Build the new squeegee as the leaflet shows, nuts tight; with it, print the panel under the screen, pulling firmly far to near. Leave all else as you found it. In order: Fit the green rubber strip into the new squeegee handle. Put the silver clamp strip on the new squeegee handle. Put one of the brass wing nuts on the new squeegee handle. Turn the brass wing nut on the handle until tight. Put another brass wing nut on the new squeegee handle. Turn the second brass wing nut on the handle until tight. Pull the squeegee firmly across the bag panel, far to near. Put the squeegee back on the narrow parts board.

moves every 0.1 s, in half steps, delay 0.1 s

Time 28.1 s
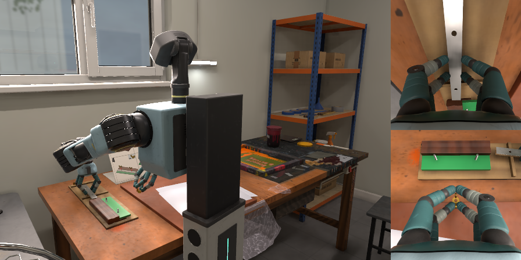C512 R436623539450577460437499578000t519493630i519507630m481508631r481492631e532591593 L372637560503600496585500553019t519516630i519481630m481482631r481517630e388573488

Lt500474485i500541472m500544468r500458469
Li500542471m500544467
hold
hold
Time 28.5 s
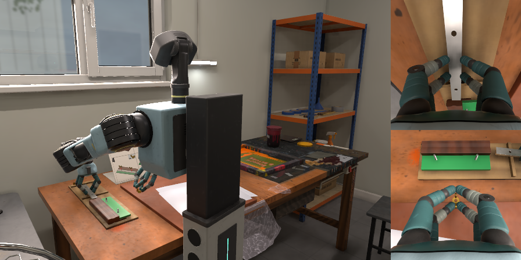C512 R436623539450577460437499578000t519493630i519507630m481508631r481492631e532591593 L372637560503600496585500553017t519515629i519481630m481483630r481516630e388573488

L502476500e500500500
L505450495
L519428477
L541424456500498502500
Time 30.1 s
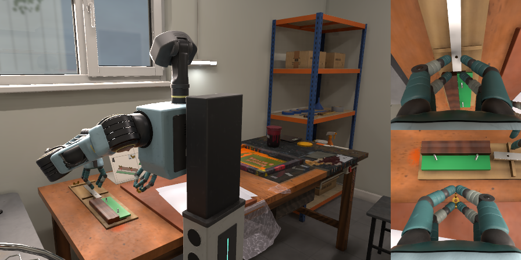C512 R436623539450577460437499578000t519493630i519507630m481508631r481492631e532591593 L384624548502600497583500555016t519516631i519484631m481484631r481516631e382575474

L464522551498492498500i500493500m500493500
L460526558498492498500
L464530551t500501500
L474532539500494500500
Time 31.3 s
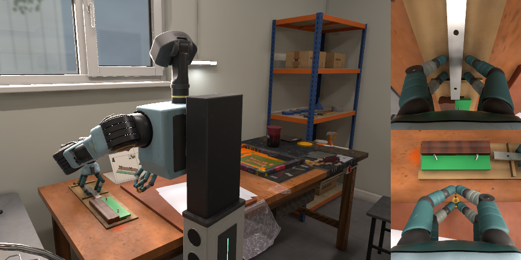C512 R436623539450577460437499578000t519493630i519507630m481508631r481492631e532591593 L375637560504600495580500560032t519524631i519476631m481476631r481524631e388575488

hold
Lm500506500r500495500
Lt500495500i500505500m500504500r500495500
Li500505500m500501500
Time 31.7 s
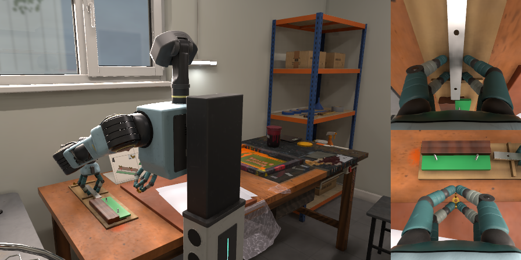C512 R436623539450577460437499578000t519493630i519507630m481508631r481492631e532591593 L375637560503600496580500560027t519520631i519477631m481481632r481520631e388575487

Lt500496500i500506500r500501500
Lt500495498i500508498m500509497r500493498
Lt500488495i500520492m500522491r500481492
Lt500483492i500530486m500531484r500470485
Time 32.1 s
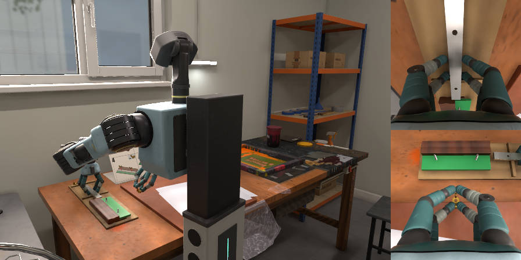C512 R436623539450577460437499578000t519493630i519507630m481508631r481492631e532591593 L375637560503600496580500561022t519516631i519478631m481482631r481518631e388575487

Li500530486m500531483r500470484
Lt500483492i500530486m500532482r500469483
hold
L504502499t500484493
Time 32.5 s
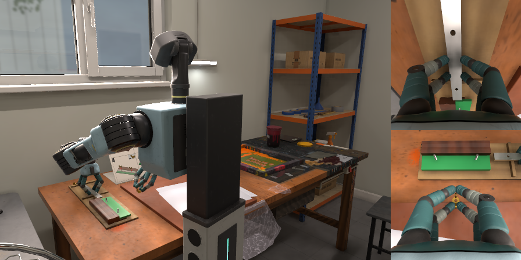C512 R436623539450577460437499578000t519493630i519507630m481508631r481492631e532591593 L375637560503600495580500561018t519515629i519481630m481483631r481517630e388575487

Lm500532483
hold
L504498499
L504490499
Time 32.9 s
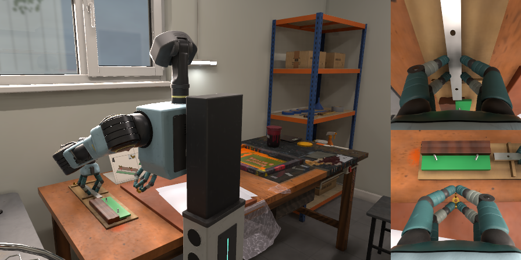C512 R436623539450577460437499578000t519493630i519507630m481508631r481492631e532591593 L375637560503600495580500561018t519515629i519481630m481483631r481517630e388575487

L504476499
L502460500
L506448492
L514440482
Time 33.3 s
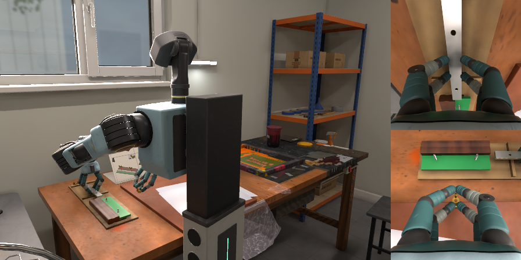C512 R436623539450577460437500578000t519493630i519507630m481508631r481492631e532591593 L375633560504600496580500560018t519515630i519481630m481483631r481517630e387573487

L531448464500502502500
L550466441502502502500
L566484421e482526420
L576494411502502502500
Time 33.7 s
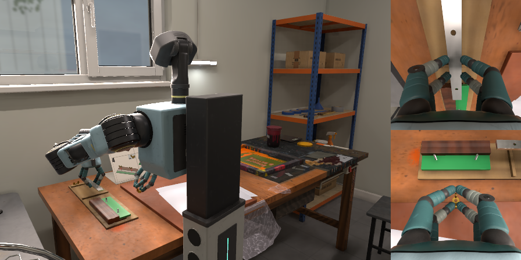C512 R436623539450577460437500578000t519493630i519507630m481508631r481492631e532591593 L379626556502600496580500560018t519515630i519481630m481483631r481517630e384573481

L581500406
L583502405500502500500i500528486m500533482r500469483
L583502405500502500500
L583502405500502500500
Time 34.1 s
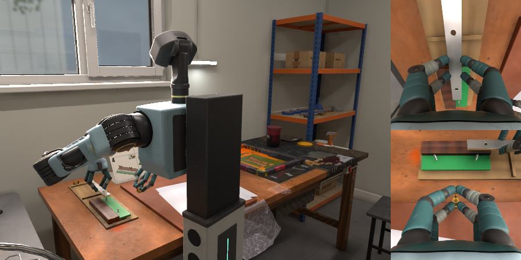C512 R436623539450577460437500578000t519493630i519507630m481508631r481492631e532591593 L393626540501600499581500559018t519515630i519481630m481483631r481517630e381578463

L582502408502502500500
L578502411
L569504423500500500500
L554508441
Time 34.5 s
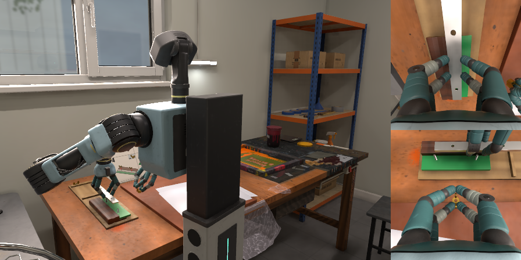C512 R436623539450577460437500578000t519493630i519507630m481508631r481492631e532591593 L406626525500600500581500558018t519515630i519481630m481483631r481517630e382579452

L536514461
L521522477
L510522490
L505516495
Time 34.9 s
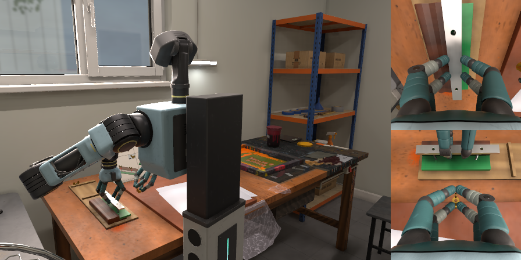C512 R436623539450577460437499578000t519493630i519507630m481508631r481492631e532591593 L411628519500600500581500558018t519515630i519481630m481483631r481517630e383580448

hold
L502502498500502500500
hold
hold
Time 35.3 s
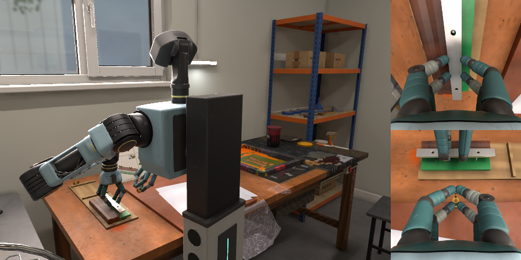C512 R436623539450577460437499578000t519493630i519507630m481508631r481492631e532591593 L412630519500600500582500558018t519515630i519481630m481483631r481517630e383580448

hold
L502500500500498500500
L500502500
L500506500
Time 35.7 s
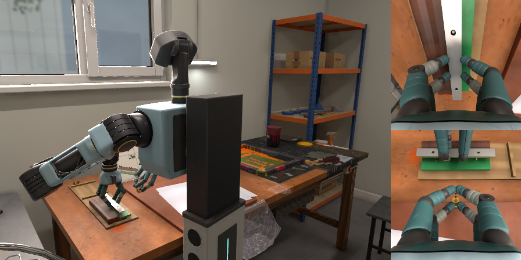C512 R436623539450577460437499578000t519493630i519507630m481508631r481492631e532591593 L411630519500600500582500558018t519515630i519481630m481483631r481517630e383580448

L502508500500498502500
L504510501494500510500
L504510501487500517500
L502506502487500517500
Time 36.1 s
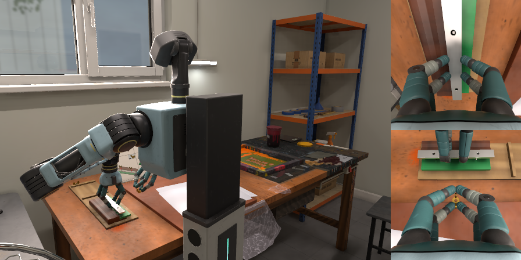C512 R436623539450577460437499578000t519493630i519507630m481508631r481492631e532591593 L411632519498600498581503558018t519515630i519481630m481483631r481517630e383581451

hold
hold
hold
hold
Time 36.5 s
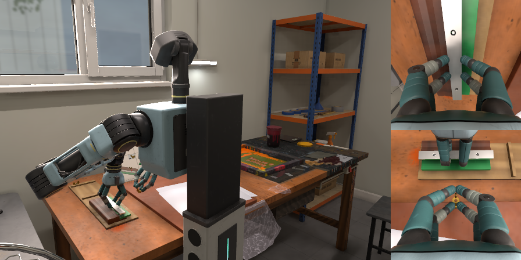C512 R436623539450577460437499578000t519493630i519507630m481508631r481492631e532591593 L412632519491599493581511558018t519515630i519481630m481483631r481517630e384582454

Lt500488496i500522491m500525488r500475488
Lt500496499i500508498m500509497r500491497
Lt500501500i500499500m500499500r500501500
Lt500503500i500497500m500497500r500503500
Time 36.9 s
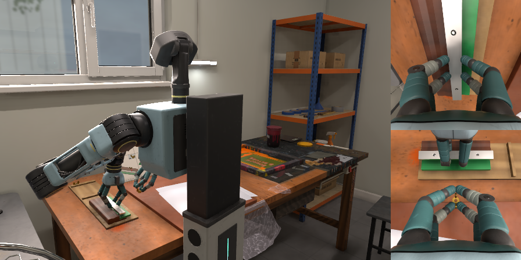C512 R436623539450577460437499578000t519493630i519507630m481508631r481492631e532591593 L412632519491599493581511558019t519516630i519481630m481483631r481518631e384582454

Li500497500m500496500r500503500
Lm500497500
Li500501500
hold
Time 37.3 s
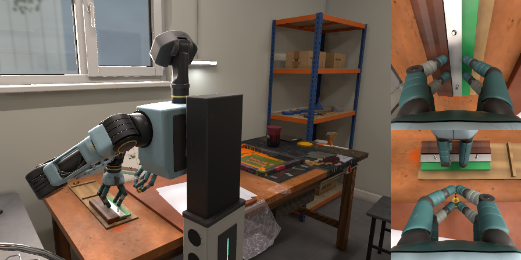C512 R436623539450577460437499578000t519493630i519507630m481508631r481492631e532591593 L411632519491599493581511558025t519519630i519478630m481481630r481521631e384582454

Lm500497501
hold
hold
L502476500500502500500
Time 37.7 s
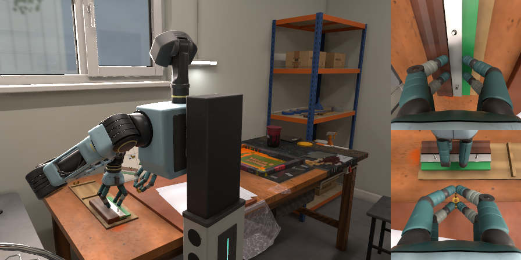C512 R436623539450577460437499578000t519493630i519507630m481508631r481492631e532591593 L411632519491599493581511558023t519519630i519479630m481480631r481522631e384582454

R499498496 L498456500502510498500t500497501i500503501m500503501r500495500
R492498481503496497500 L488450509506534488500m500505500
R483496461505492497500 L475460516512562479500t500497501i500504501m500506500
R469494435509486494500 L464474522521584473500t500497500i500505500m500505500r500496500
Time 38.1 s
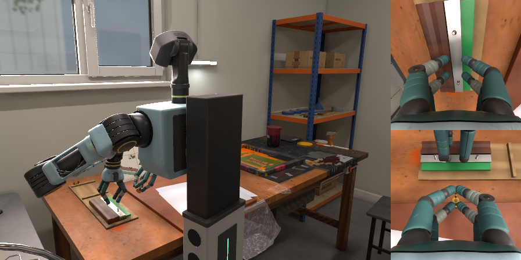C512 R436623538450577460437499577000t519493630i519507630m481508631r481492631e531592593 L411627519493600495584509553020t519517631i519481631m481481631r481518631e382580454

R458492413510480492500 L458486524526598471500t500493498i500510497m500511497r500490497
R448490397512476489500 L457492526533604474500t500499500i500503500m500502500r500498500
R446490389514474489500 L455494527540606477500
R449490393512476489500 L455496529545606482500
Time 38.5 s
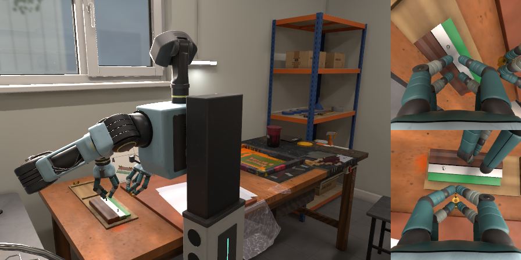C512 R428623524459582459428499570000t519493630i519507630m481508631r481492631e509598586 L404624524511599508599489497008t519512631i519488630m481489630r481512630e380573445

R456492403510478490500e382504439 L455496529550602485500r500501501
R467496426508482492500 L459496528551592490500
R478504448505486495500 L465498524548580493500
R487514470 L473506518540562497500
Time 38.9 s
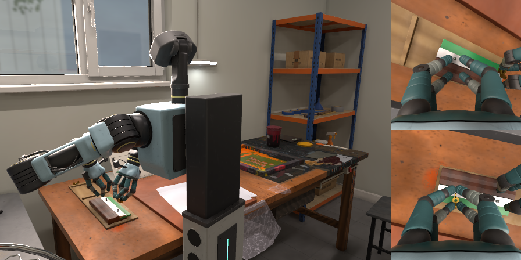C512 R421622509469586460420499560000t519493630i519507630m481508631r481492631e493598577 L398623529529593523581489442011t519514631i519486631m481487631r481514631e380572440

R497522486 L482516512531546499500
R501518496 L490526508518528500500
L497530505
L500534502
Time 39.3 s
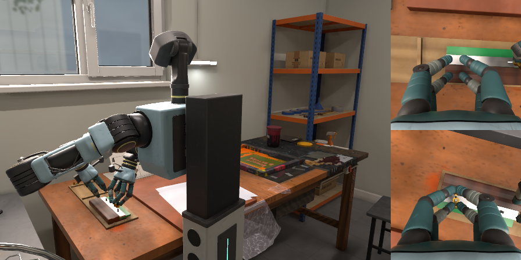C512 R420625506471587460419500558000t519493630i519507630m481508631r481492631e492599576 L394626531537588529564499423011t519514631i519486631m481487631r481514631e381573440

R502500500 L502532500
L502522500
Lm500499500
L502516500500500500500
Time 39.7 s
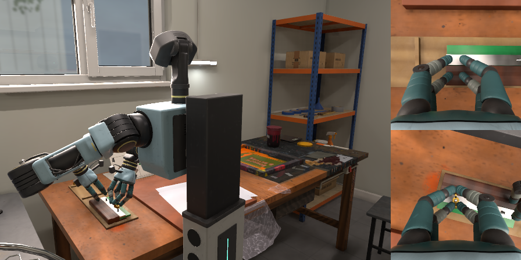C512 R420625506471587460419500558000t519493630i519507630m481508631r481492631e492599576 L394629532536588530563500422011t519514631i519486631m481487631r481514631e381574440

hold
L502514500m500499501
hold
hold
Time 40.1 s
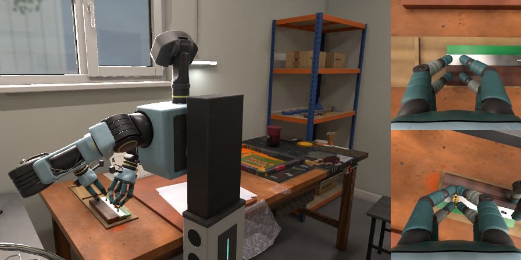C512 R420625506471587460419500558000t519493630i519507630m481508631r481492631e492599576 L394629532536588530563500422011t519514631i519486631m481487630r481514630e381574440

hold
R498500502
hold
Lm500498502r500500502
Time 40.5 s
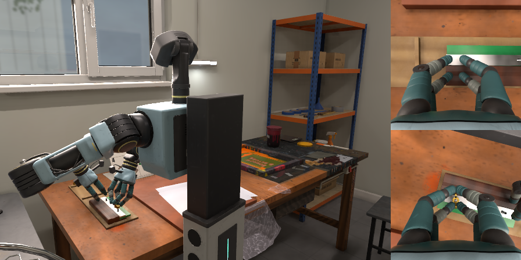C512 R420625506471587460419500558000t519493630i519507630m481508631r481492631e492599576 L394629532536588530563500422011t519514631i519486631m481487630r481514630e381574440

hold
hold
R500502502
R501504504
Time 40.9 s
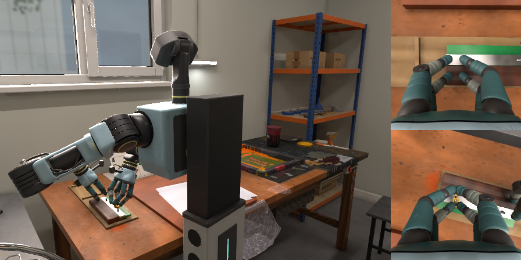C512 R420625507471587460419500558000t519493630i519507630m481508631r481492631e492599576 L394629532536588530563500422011t519514631i519486631m481487631r481514631e381574440

R501506504 Lm500497501
hold
R500504500
R500504500 Lr500501501
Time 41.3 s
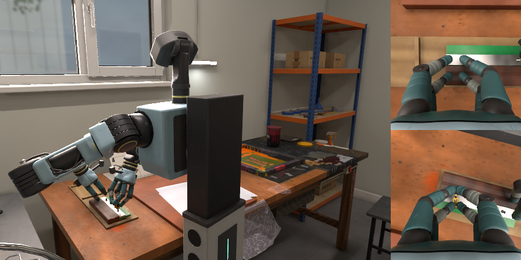C512 R420626507471587460419500558000t519493630i519507630m481508631r481492631e492599577 L394629532536588529563500422011t519514631i519486631m481486631r481514631e381574440

R498504500
R498504500
hold
hold
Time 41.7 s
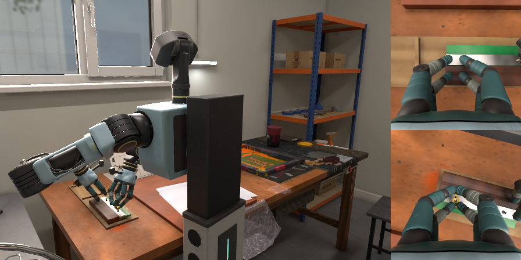C512 R420627507471587460419500558000t519493630i519507630m481508631r481492631e492599577 L394629532536588529563500422011t519514631i519486631m481486631r481514631e381574440

R500500500
hold
R500500500
Lr500502502
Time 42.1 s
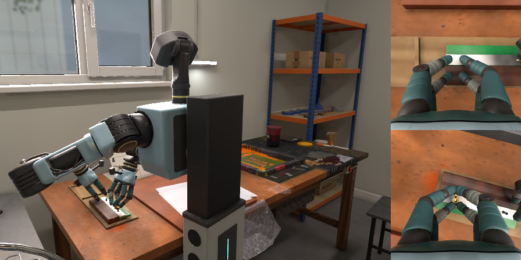C512 R420627507471587460419500558000t519493630i519507630m481508631r481492631e492599576 L394629532536588529563500422011t519514631i519486631m481486631r481514631e381574440

R500502500 Lm500496502
R500504500
R500508500
R500510500 Lm500496501
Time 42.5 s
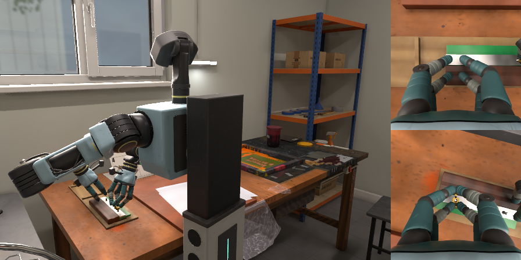C512 R420627507471587460419500558000t519493630i519507630m481508631r481492631e493599576 L394629532536588529563500422011t519514631i519486631m481486631r481514631e381574440

R500508502
hold
Rt500501500i500498499m500497498r500504498
Rt500498500i500501500m500500499r500500499
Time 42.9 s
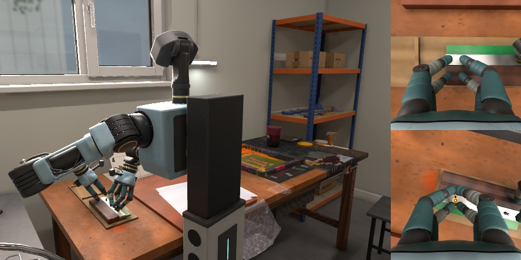C512 R420628507471587460419500558000t519493630i519507630m481508631r481492631e493599576 L395629532536588529563500422011t519514631i519486631m481486631r481513631e381574440

Rt500495501i500505501m500504500r500497500
Rt500495501i500506501m500505501r500496501 Lr500504502
Rr500496501
Rt500498500r500497500
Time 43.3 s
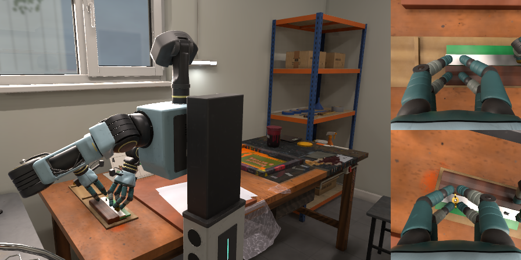C512 R420628507471587460419500558006t519488631i519511631m481511631r481489631e493599576 L394629532536588529563500422011t519514631i519486631m481486631r481513631e381574440

R500500500m500501500r500499500
hold
hold
R503500503514500491500 Lm500497502
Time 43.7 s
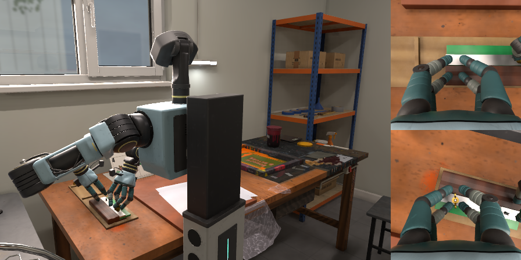C512 R420628507471587460419500558009t519487631i519513631m481513631r481487631e493599576 L394629532536588529563500422011t519514631i519486631m481486631r481513631e381574440

R506502509530498479500 Lr500505502
R509502512548498467500e420470465
R512502516557496461500e402454458 Lm500496502
R512502516555496461500e403442462
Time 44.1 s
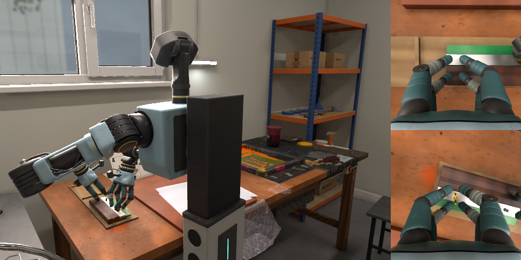C512 R421629508482595475418500557010t519487631i519513631m481513631r481487631e482595572 L394629532536588529563500422011t519514631i519486631m481487631r481514631e381574440

R509500514548504467500e414434474
R512500506529548475500e436438488 Lm500495502
R513498495515596486500e460456497
R513500487505634495500e477474499
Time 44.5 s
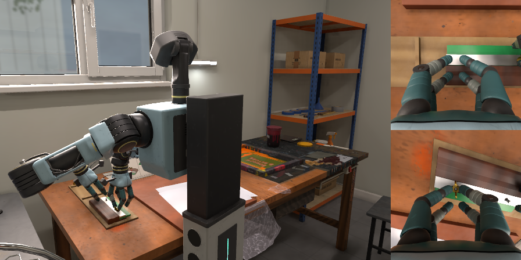C512 R423630510499600499426500567010t519487631i519513631m481513631r481487631e471585570 L394629532536588530563500422011t519514631i519486631m481487631r481514631e381574440

R512500481502650498500e488490492
R507500476500656498500e491496486 Lm500494502
R501500475500658500500e488494484
R495500477500660500500e489500480
